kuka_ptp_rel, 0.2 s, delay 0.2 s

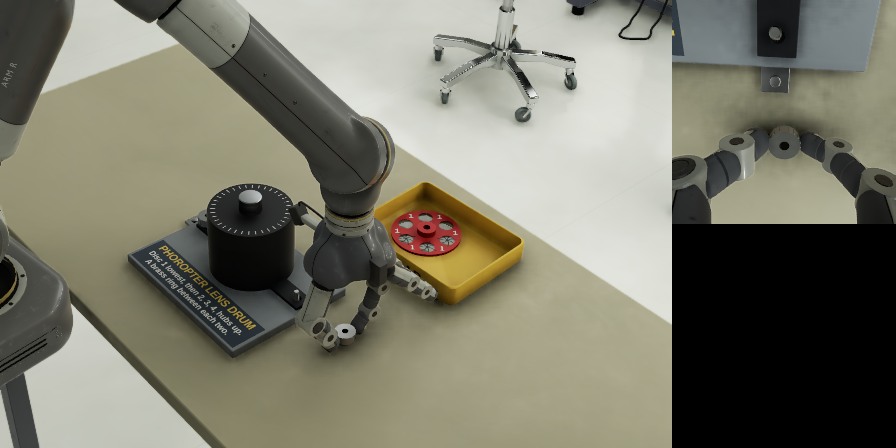R joints 25 21 -25 114 -2 55 -65, 392 -347 24, 0 0 -100, 99 -11 0, 25, tips 0 -25 176, 30 124 157, 0 24 178, -30 125 157. Torso joints 656. Camera -417 -1040 1043, 59 52 -62, 68 -73 3

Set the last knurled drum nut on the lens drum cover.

PTP_REL {A1 -0.28, A2 -0.98, A3 -0.26, A4 -0.44, A5 -1.14, A6 1.56, A7 0.08}
GRIP(7.5)
SET_thumb({thumb_x 0.0, thumb_y 8.5, thumb_z -3.7})
SET_index({index_x 0.0, index_y -6.1, index_z 5.1})
SET_middle({middle_x 0.0, middle_y -13.2, middle_z -5.5})
SET_ring({ring_x 0.0, ring_y -6.7, ring_z 5.7})
